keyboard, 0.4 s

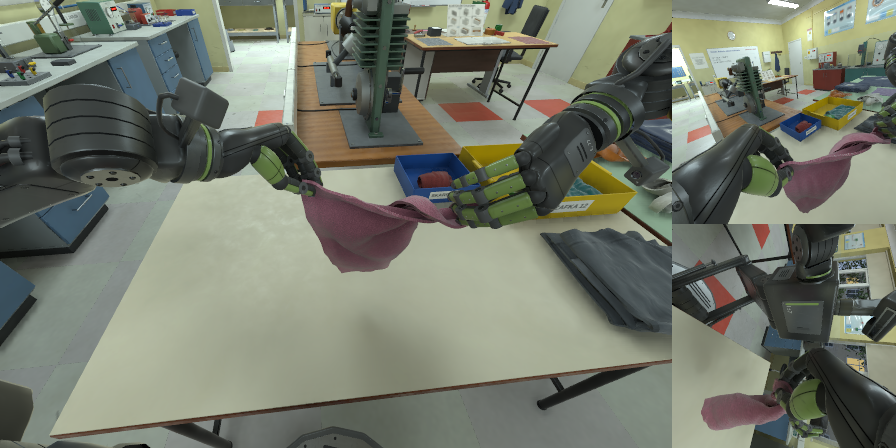R 172 226 264, -67 68 29, -40 0 -92, 0, tips 17 47 121, 21 61 126, 4 57 124, -12 53 122, -28 56 109. L -39 225 307, 57 82 6, -27 26 -93, 0, tips 16 -44 122, 22 -58 126, 4 -55 125, -12 -52 122, -28 -54 109. Base. Head 10 44. Camera 529, 0 70 72, 100 0 0

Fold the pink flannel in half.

-
